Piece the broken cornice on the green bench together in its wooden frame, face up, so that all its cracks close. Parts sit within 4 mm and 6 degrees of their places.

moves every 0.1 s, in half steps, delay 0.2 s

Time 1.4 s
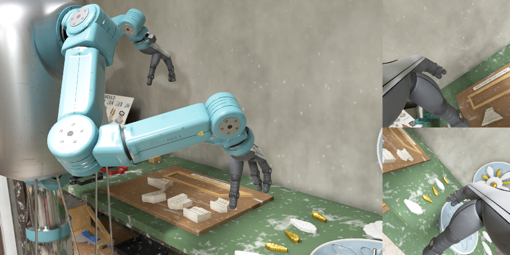C513 R530589461500600500563500577096t515488623i521606624m504606625e444552440 L476542614500600500437500423096t515512623i521394624m504394625e393505632

B510475491
B506486495
hold
hold
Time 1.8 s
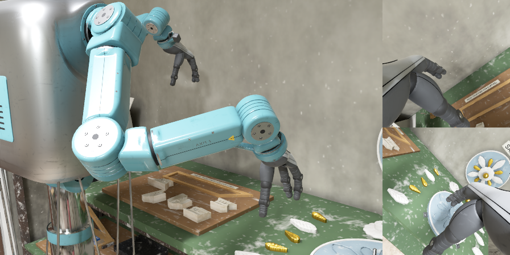C513 R542590452500600500566500575096t515488623i521606624m504606625e457552432 L494542606500600500434500425096t515512623i521394624m504394625e414505626

hold
hold
hold
hold
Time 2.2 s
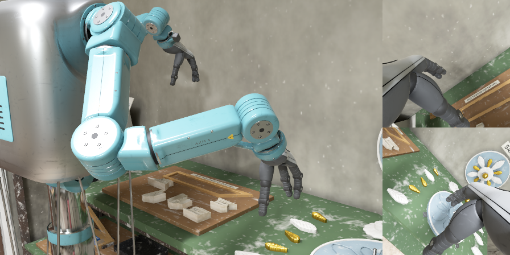C513 R541589452500600500566500575096t515488623i521606624m504606625e458552432 L493542606500600500434500425096t515512623i521394624m504394625e416505626

hold
hold
hold
hold
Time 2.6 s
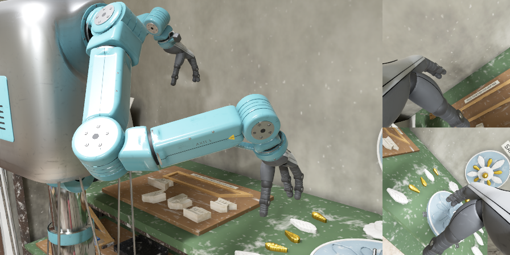C513 R541589452500600500566500575096t515488623i521606624m504606625e458552432 L493542606500600500434500425096t515512623i521394624m504394625e416505626

R494498516500492500500t500505501i500495501m500495500 L487500510
R485496534500482500500t500510501i500490501m500489500 L472498524
R473494559500470500500t500511501i500487501m500488500 L448498545
R465492581500464500500t500506500i500495500m500495500 L430496558
